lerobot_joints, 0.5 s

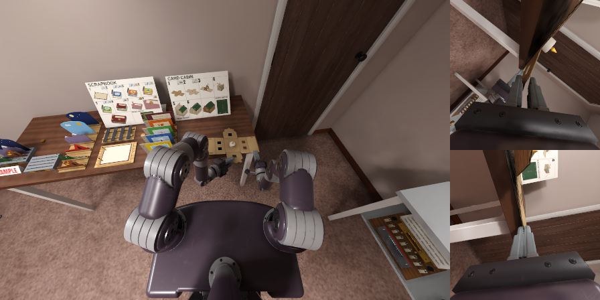R joints 9 79 70 31 -17 -90 90, 524 -200 3, 99 13 0, 0 -1 100, 1. L joints -17 59 54 78 -29 -81 -71, 446 -41 43, 64 -70 -32, 50 7 86, 16. Torso joints 755. Base. Head 0 57. Camera 12 -1 837, 54 0 -84, 0 -100 0
{"right_j1.pos": 9.2, "right_j2.pos": 78.5, "right_j3.pos": 69.8, "right_j4.pos": 31.4, "right_j5.pos": -16.5, "right_j6.pos": -89.7, "right_j7.pos": 90.3, "right_grip.pos": 1, "left_j1.pos": -17.0, "left_j2.pos": 58.7, "left_j3.pos": 53.7, "left_j4.pos": 78.4, "left_j5.pos": -28.9, "left_j6.pos": -80.7, "left_j7.pos": -71.1, "left_grip.pos": 17, "t1.pos": 754.5, "forward.pos": 0.0, "left.pos": 0.0, "turn_left.pos": 0.0, "pan.pos": -0.1, "tilt.pos": 57.3}

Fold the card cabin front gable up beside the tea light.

{"right_j1.pos": 9.4, "right_j2.pos": 78.6, "right_j3.pos": 69.8, "right_j4.pos": 31.4, "right_j5.pos": -17.1, "right_j6.pos": -89.7, "right_j7.pos": 90.3, "right_grip.pos": 0, "left_j1.pos": -11.0, "left_j2.pos": 49.9, "left_j3.pos": 40.1, "left_j4.pos": 86.7, "left_j5.pos": -51.7, "left_j6.pos": -54.2, "left_j7.pos": -33.1, "left_grip.pos": 17, "t1.pos": 754.5, "forward.pos": 0.0, "left.pos": 0.0, "turn_left.pos": 0.0, "pan.pos": -0.2, "tilt.pos": 57.3}
